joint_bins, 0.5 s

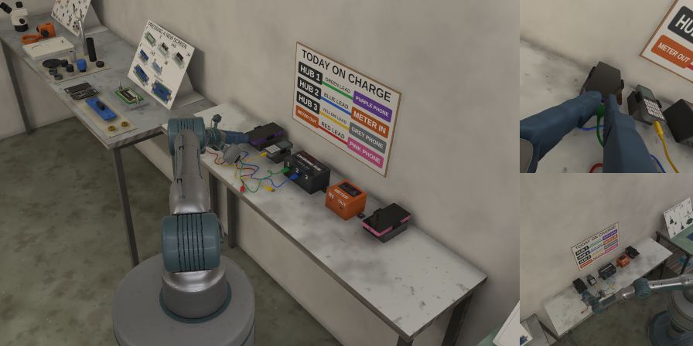R joints -75 81 47 -90 56 -65, 446 753 907, 91 20 -36, 27 -95 14, 10. Torso joints 255. Base. Camera -171 -862 2024, 31 74 -59, 92 -38 1

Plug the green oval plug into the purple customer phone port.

130 130 124 129 127 125 16 128 128 128 128
